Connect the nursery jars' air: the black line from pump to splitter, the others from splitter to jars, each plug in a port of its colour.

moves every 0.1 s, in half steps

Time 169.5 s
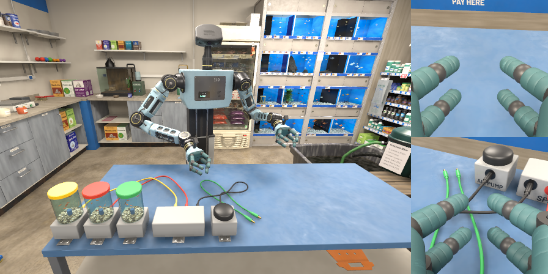C521 R499612442548532418413500450017t519482630i519516630m481516630r481483630e405578520 L609593483512533406401500488035t519526631i519474631m481474631r481526631e583582608

R498578498t500502501i500500501m500499501r500501501
R498578500t500513495i500479490m500480491r500520491
R498572502t500493503i500511505m500509504r500491504
R498560502
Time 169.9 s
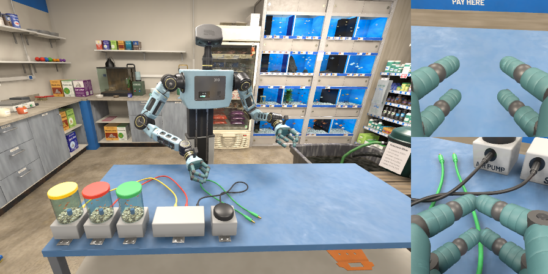C521 R499624442548532418414500450000t519491628i519504627m481506627r481494628e410583523 L609593483511533406401500488035t519526631i519474631m481474631r481526631e583582608

R498550502
R498536502
R498524502
hold
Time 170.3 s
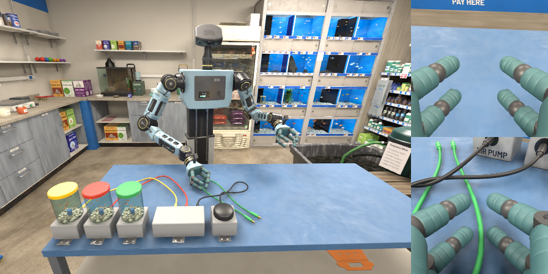C521 R499631442548532418414500450013t519485631i519515631m481515631r481485631e413585525 L609593483511533406401500488035t519526631i519474631m481474631r481526631e583582608

Ri500501500
R498502502
Rm500501501r500499501
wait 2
Rm500482492r500518492
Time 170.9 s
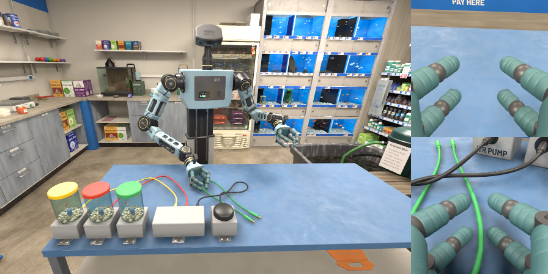C521 R499632442548532418413500450014t519485631i519515631m481515631r481485631e413585526 L609593483511533406401500488035t519526631i519474631m481474631r481526631e583582608

Rm500478489r500522489
Rm500481490r500519490
Rm500487493r500512494
Rr500511494
Rm500488494r500510495
Rm500489495r500509496
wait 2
R494498513
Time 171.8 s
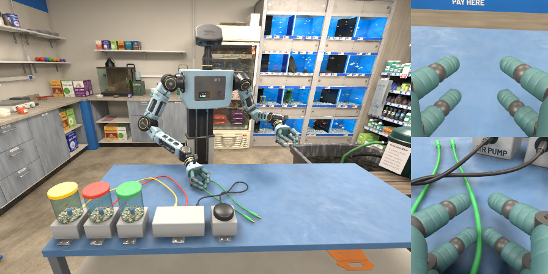C521 R499632442548532418413500450014t519485631i519515631m481509629r481490629e413585526 L609593483511533406401500488035t519526631i519474631m481474631r481526631e583582608

R489496524
R480492541
R472488557m500488494r500511495
R458482575
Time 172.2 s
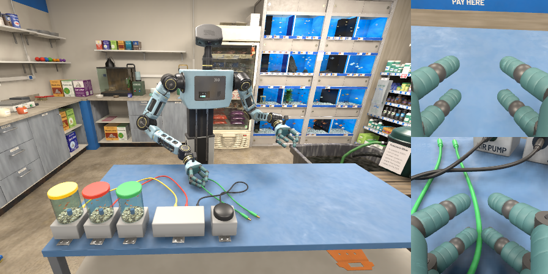C521 R496631447547532418413500450014t519485631i519515631m481509629r481490629e410584528 L609593483511533406401500488035t519526631i519474631m481474631r481526631e583582608

R447482584500498500500
R455486565
R473490538500498500500
R490496516
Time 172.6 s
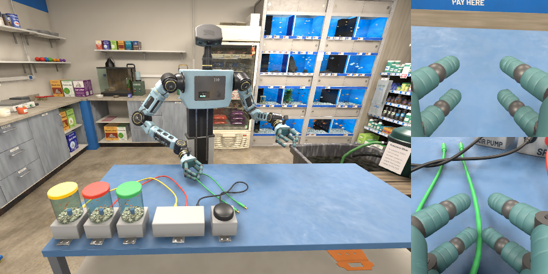C521 R490629458548533419414500449014t519485631i519515631m481509629r481490629e402579534 L609593483511533406401500488035t519526631i519474631m481474631r481526631e583582608

hold
hold
hold
R473496526500496500500
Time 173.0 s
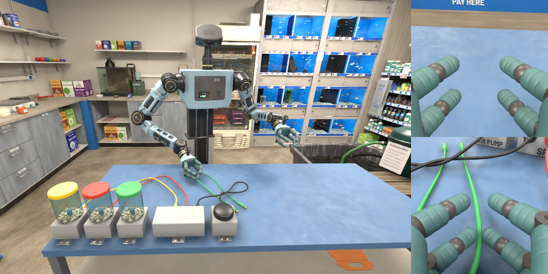C521 R490629458548533419414500449014t519485631i519515631m481509629r481490629e401578534 L609593483511533406401500488035t519526631i519474631m481474631r481526631e583582608

R449492552498490498500
R423490570498486498500
R409490574498482498500
R401492569500480500500
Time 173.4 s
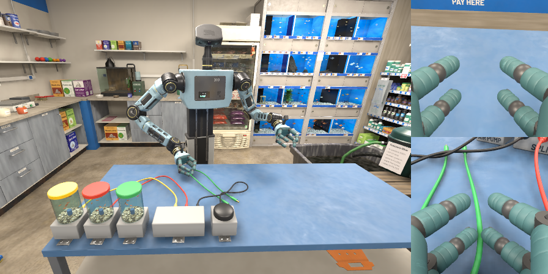C521 R480628467553532422417500444014t519485631i519515631m481509629r481490629e392569537 L609593483511533406401500488035t519526631i519474631m481474631r481526631e583582608

R398494563500480500500
R394496553500480500500
R392498548500480500500
R392500538500482500500
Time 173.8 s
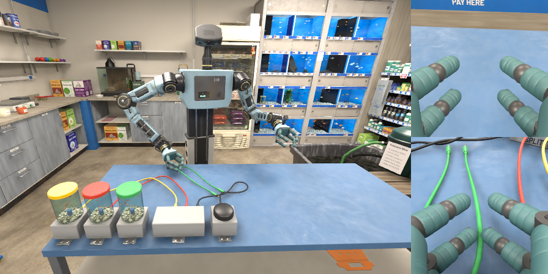C521 R463627476561532428424500435014t519485631i519515631m481509629r481490629e382551531 L609593483511533406401500488035t519526631i519474631m481474631r481526631e583582608

R393502531500484500500
R404504524500488500500
R416504518500492500500
R433504512
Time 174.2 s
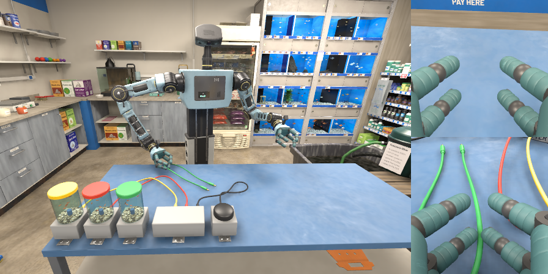C521 R448628480566533433429500430014t519485631i519515631m481509629r481490629e380540523 L609593483511533406401500488035t519526631i519474631m481474631r481526631e583582608

R449502509500496500500
R468502505
R484500502
hold
